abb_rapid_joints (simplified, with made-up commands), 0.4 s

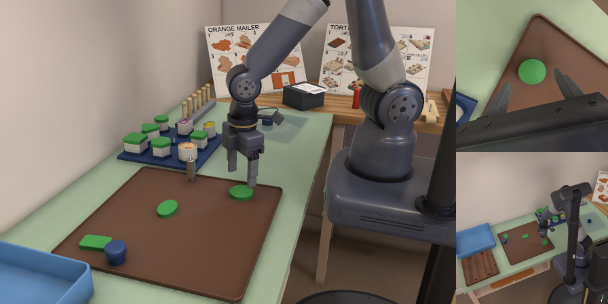R joints -26 29 112 0 39 -24, 367 149 61, 0 0 -100, -77 64 0, 76. Torso joints 527. Base. Camera 112 972 537, 30 -85 -44, -94 -33 0
MoveAbsJ [-26.0,29.3,111.6,-0.4,39.1,-23.7], v10, fine, tool0;
g_MoveTo 76.1;
Set_torso [527.2];
Set_base [0.0,0.0,0.0];

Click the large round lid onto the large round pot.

MoveAbsJ [-25.9,31.3,112.0,-0.4,36.6,-23.7], v30, fine, tool0;
g_MoveTo 76.7;
